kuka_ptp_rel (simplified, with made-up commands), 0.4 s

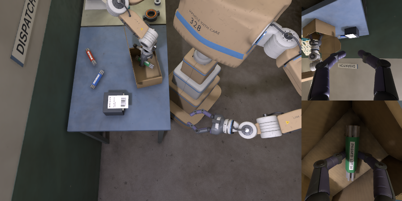R joints 95 20 -129 122 -66 -16 0, 281 -252 23, 3 -18 -98, -99 -17 0, 21, tips 0 -19 145, 0 18 146. L joints 89 69 -102 110 -19 22 -19, 442 202 231, 34 -82 -46, 93 37 1, 28, tips 0 23 146, 0 -22 146. Torso joints 541. Base. Camera 705 216 1101, -23 -23 -95, -66 75 -3

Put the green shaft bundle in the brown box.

R: PTP_REL {A1 -0.46, A2 -0.14, A3 -0.11, A4 -0.37, A5 0.14, A6 -0.32, A7 -0.15}
R: GRIP(6.3)
R: SET_thumb({thumb_x 0.0, thumb_y -3.5, thumb_z 1.7})
R: SET_index({index_x 0.0, index_y 3.6, index_z 3.0})
L: GRIP(27.9)
